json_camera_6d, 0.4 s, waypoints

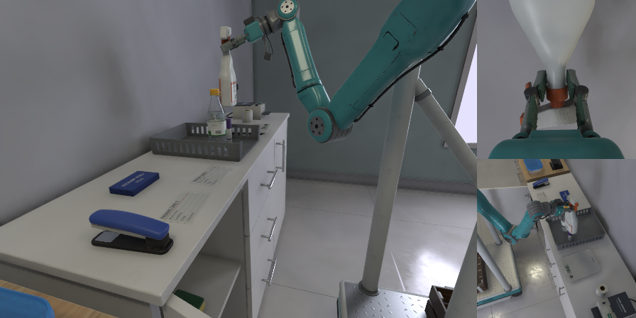R -44 -392 881, -89 38 23, -9 35 -93, 32. Camera 651, -4 -94 -35
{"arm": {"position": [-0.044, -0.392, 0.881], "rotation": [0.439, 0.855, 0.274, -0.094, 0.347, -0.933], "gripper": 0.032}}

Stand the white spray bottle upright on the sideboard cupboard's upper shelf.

{"arm": {"position": [0.038, -0.358, 0.834], "rotation": [0.444, 0.842, 0.307, -0.013, 0.348, -0.937], "gripper": 0.000}}
